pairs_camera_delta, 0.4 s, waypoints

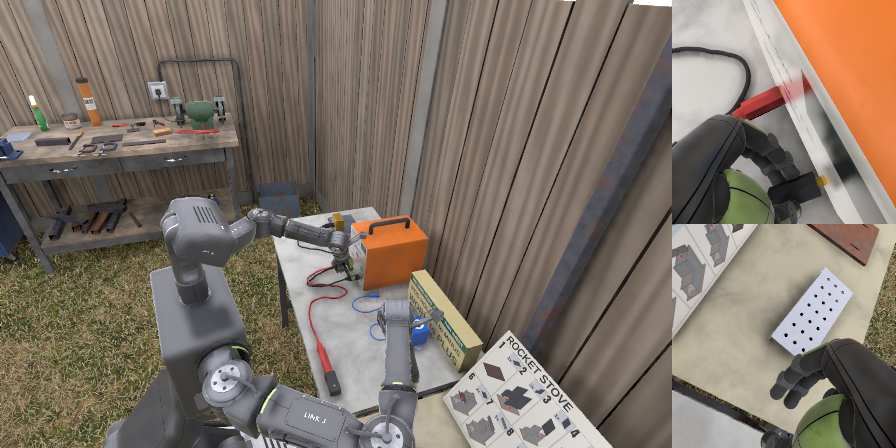R 173 395 948, -4 54 84, 23 82 -52, 27, tips 14 25 124, 24 68 126, 6 67 125, -10 40 66, -22 39 59. L 66 210 1457, 38 87 30, 28 19 -94, 14, tips 12 -33 124, 24 -62 125, 6 -63 125, -10 -43 56, -22 -42 51. Base. Camera 1047, 3 -83 -56

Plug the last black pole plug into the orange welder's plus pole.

R: position x=+1 y=+0 z=+0 rotation rx=+0.0 ry=-0.1 rz=+0.1 grip=-1 thumb thumb_x=-1 thumb_y=+0 thumb_z=+0 index index_x=-1 index_y=+0 index_z=+0 middle middle_x=-1 middle_y=+0 middle_z=+0 ring ring_x=+0 ring_y=+0 ring_z=+0 little little_x=+0 little_y=+0 little_z=+0 | L: position x=+16 y=-1 z=-5 rotation rx=+0.2 ry=+1.7 rz=-0.8 grip=-14 thumb thumb_x=+9 thumb_y=-38 thumb_z=-20 index index_x=-4 index_y=+19 index_z=-8 middle middle_x=-1 middle_y=+19 middle_z=-10 ring ring_x=+0 ring_y=+0 ring_z=+0 little little_x=+0 little_y=+0 little_z=+0 | base forward=+0 left=+0 turn_left=-0.1
